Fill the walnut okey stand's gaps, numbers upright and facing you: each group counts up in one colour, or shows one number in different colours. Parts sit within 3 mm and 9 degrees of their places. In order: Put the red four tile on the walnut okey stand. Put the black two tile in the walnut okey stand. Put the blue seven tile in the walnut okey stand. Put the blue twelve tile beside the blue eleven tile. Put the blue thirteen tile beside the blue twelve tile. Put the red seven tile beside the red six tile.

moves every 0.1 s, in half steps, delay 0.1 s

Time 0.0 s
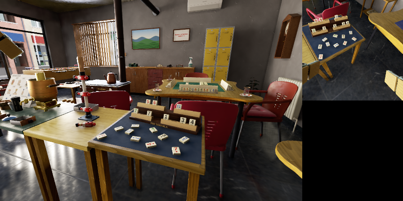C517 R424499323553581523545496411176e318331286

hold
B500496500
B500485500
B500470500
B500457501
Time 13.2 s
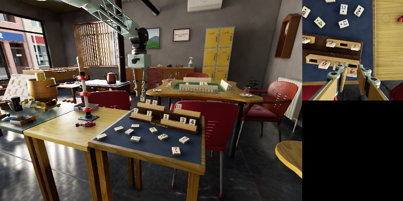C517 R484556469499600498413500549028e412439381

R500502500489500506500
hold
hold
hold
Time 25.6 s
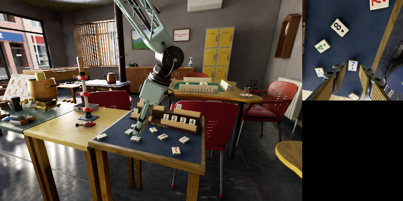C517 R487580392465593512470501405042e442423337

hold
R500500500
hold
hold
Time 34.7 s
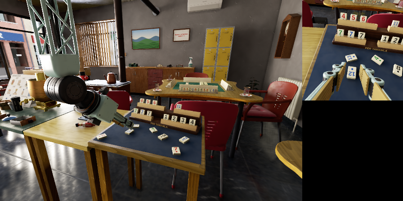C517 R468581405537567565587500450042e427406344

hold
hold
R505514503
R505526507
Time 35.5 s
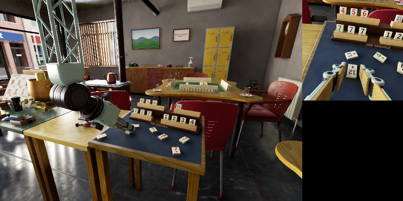C517 R469587407537567564587500450042e430412346

hold
hold
R500500500500500500482
hold
hold
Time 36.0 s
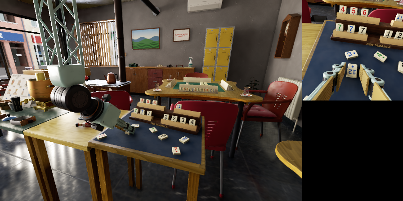C517 R470588407537567564587500450042e430413347

hold
hold
hold
hold
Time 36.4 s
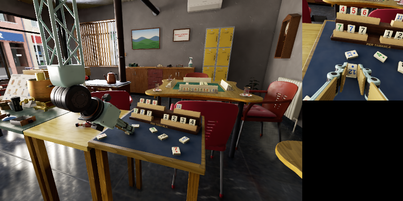C517 R470588407537567564587500450028e430414347

hold
R500486500
R500470500498498500500
R502456500495490495500
R509452502493478487500
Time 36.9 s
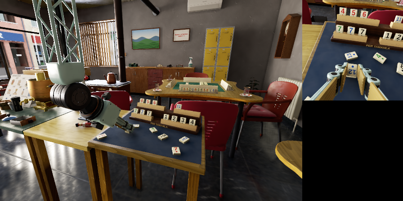C517 R470585407537567564587500451028e429411346

R519444504490464481500
R532438508487452476500
R545436512486444470500
R554438516485442466500
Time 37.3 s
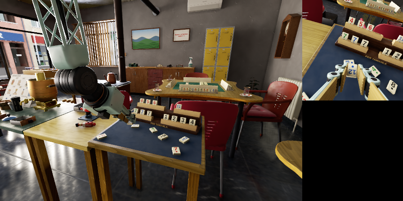C517 R473575408532567567594487468028e427401338

R561444519485442462500
R567446520484442460500
R569454521484444458500
R572458523484446458500
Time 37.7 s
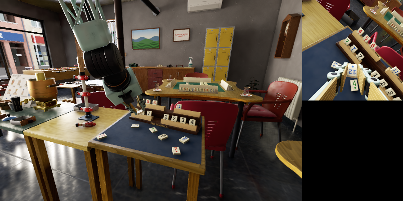C517 R486561413519569570589458518028e428395329

R570462525486448458500
R572466525485448456500
R574470524485448456500
R576474526483448456500
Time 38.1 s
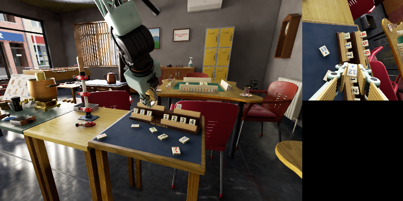C517 R501553418512573568557439555028e431396326

R577478528483448456500
R579478528483448454500
R578484526483448454500
R577488528481448457500
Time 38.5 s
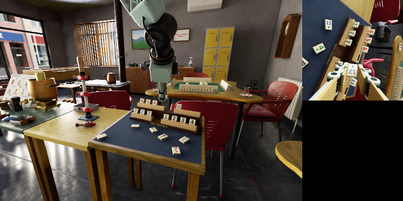C517 R518548423508578562509438578028e434402328

R579494528481448457500
R579500528480450457500
R576510524480450457500
R572520523478450457500
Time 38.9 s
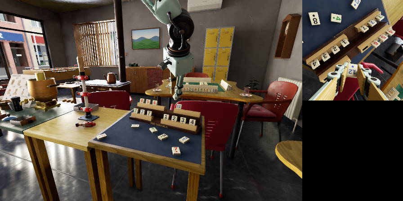C517 R535546428509584553460454579028e439414333

R563536518478450457500
R547548513476454462500
R529552505480462469500
R512550500481472477500
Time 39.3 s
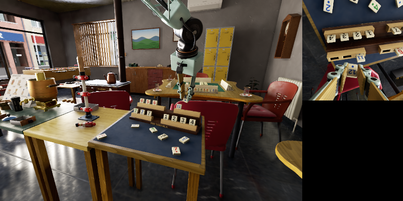C517 R548553432515589542423484562028e443429340

R500536498487482484500
R494524499492490491500
R496510499495496497500
R498502498498498500500
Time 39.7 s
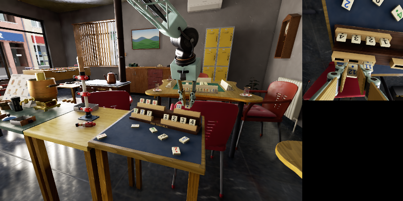C517 R550560432519591537413498550028e443433343

hold
hold
R498506498
R495512495
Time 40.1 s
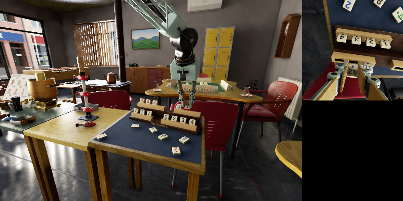C517 R550561431519591536413500549028e443434344

R495516495
R497516494
R499516496
R497516496
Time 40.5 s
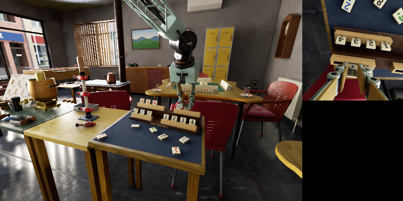C517 R549563430520591536413500549028e443434343

R498510498
hold
hold
hold
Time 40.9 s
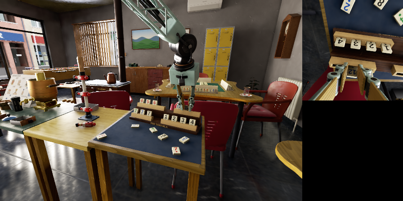C517 R549566430519591536413499549028e444435343

R500500500500500500510
R500500500500500500506
hold
hold
R500496500
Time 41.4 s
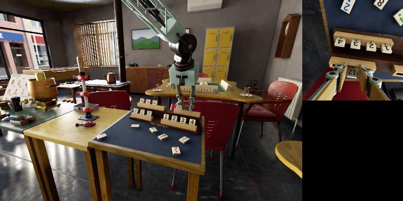C517 R549566430519591536413499549034e444435343

R500478498
R498458498500502500500
R485452497498508498500
R471466499493514497500
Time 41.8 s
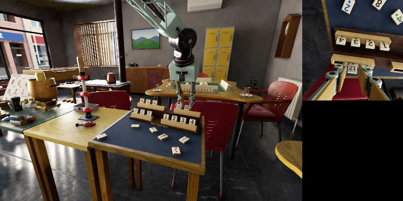C517 R549560429520591536413500550034e443431343

R451480501491522496500
R437490500489528494508
R429496500490530492500
R431502501492530491500
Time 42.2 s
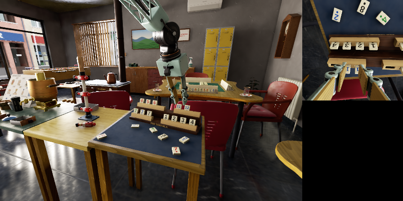C517 R540556429528592529421504562037e433418346

R433508499493528493500
R435510500493526495500
R437508500495526495500
R439512500497524494500
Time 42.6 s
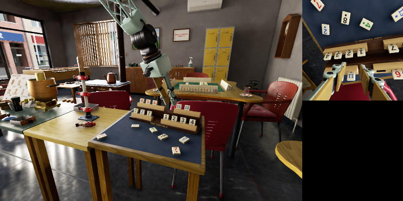C517 R525557429538590519436511576042e422408352

R439512502497522494500
R441514499499524496500
R441516499499524496500
R441518499499522494500
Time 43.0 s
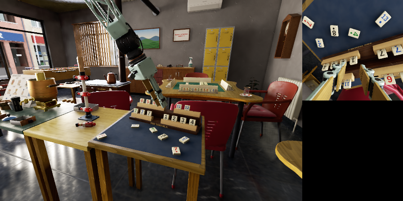C517 R511560428545588511453513587042e413403358

R441518499500522492500
R441518499500524492500
R443518499502524491500
R443522499502522489500
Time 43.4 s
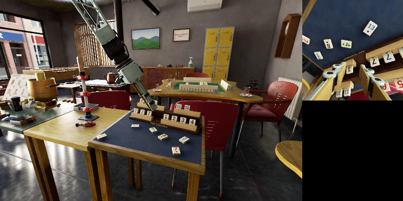C517 R500563428551586506466514593042e405402364

R442522497504522487500
R440524497505522485500
R440526497507522484500
R440530497509522482500
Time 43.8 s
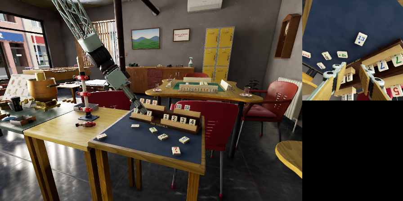C517 R487568427560580501482513598042e397403372

R440538497510522480500
R445540498510520480500
R455540499511516482500
R471536497510512486500
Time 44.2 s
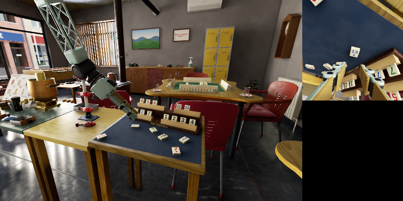C517 R474576427571570497500504600042e388409383

R487526498506508491500
R497516496
R500506500
R500502500500500500500
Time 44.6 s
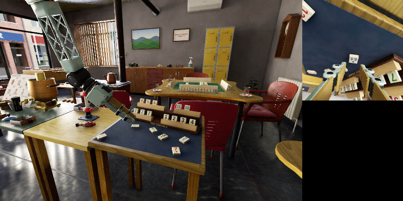C517 R471581426575566497505500600042e385416388

hold
hold
R504514499
R508528500
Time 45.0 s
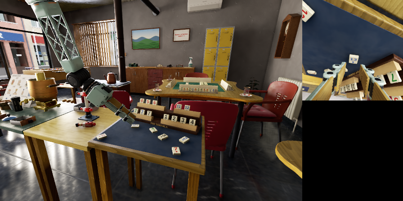C517 R471581426575566497505500600042e385417389

R510534500
R508526498
R506516499
R504510499
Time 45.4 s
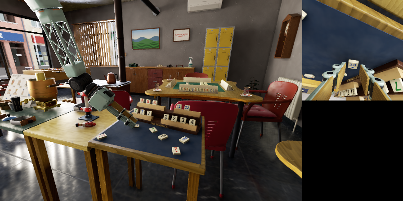C517 R473587426575566496505500600042e387422390

hold
hold
hold
R500500500500500500482
hold
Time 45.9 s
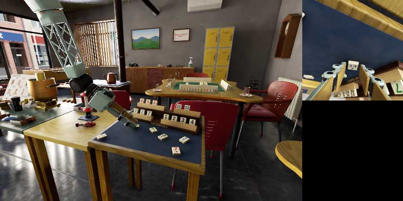C517 R474588426575566497505500600042e388423390

hold
hold
hold
hold
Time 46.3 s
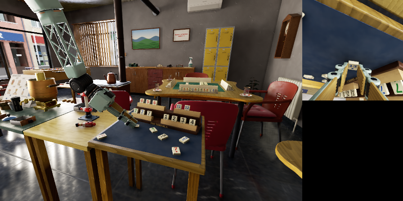C517 R474588426575566497505500600028e388423390

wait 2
R502486500
R507470497502502502500
R524460489509510504500
R546458485516520509500
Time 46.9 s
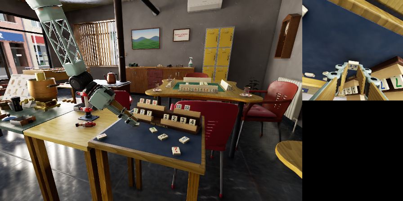C517 R474585426575566497505499600028e388420389

R568454483527532513500
R581446484536542518500
R589446487541548521500
R590450489543548522500
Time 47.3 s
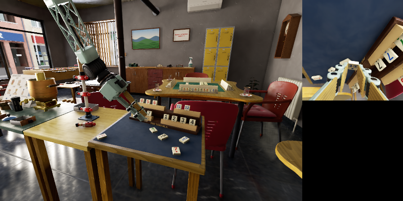C517 R489574422566575492533480592028e395412379

R588454491542546518500
R580458491540542517500
R576464493538540515500
R576466493536538516500
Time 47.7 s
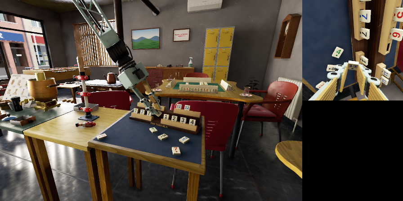C517 R507564421552585495565464567028e407407366

R577468495534538516500
R577470495534538518500
R581472497534540518500
R585472496536542519500
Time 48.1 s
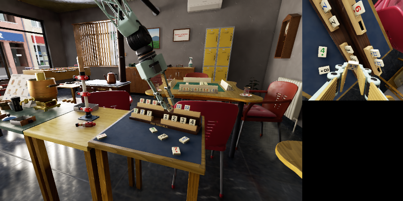C517 R524557420539592503586463535028e418408356

R593476498539546521500
R604478500543552522500
R607492504543554522500
R603506509543554522500
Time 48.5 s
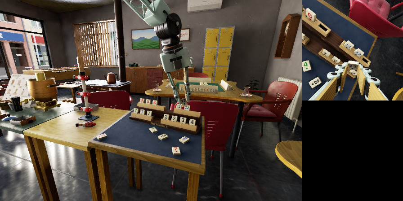C517 R544552421526595515597475492028e433418347

R587524516538548517500
R557544520533540512500
R528548519524530508500
R509538513515518503500
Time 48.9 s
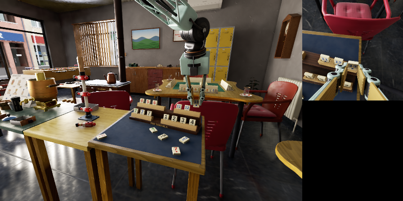C517 R560557424519593530590495457028e447439341

R499524506507510503500
R496514503502504502500
hold
hold
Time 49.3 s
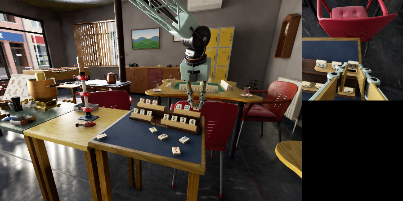C517 R561561425520592534587499451028e448442340

hold
hold
R498500500
R496502501
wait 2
